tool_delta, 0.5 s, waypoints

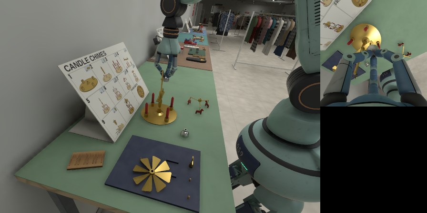R 46 237 628, 0 100 2, 99 0 15, 8, tips 0 -12 145, 10 6 145, -11 6 145. Base. Camera 423, 4 55 84, 100 -8 0

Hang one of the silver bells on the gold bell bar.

R484497527500499498492t500508496i491495495m509495495 B500500500
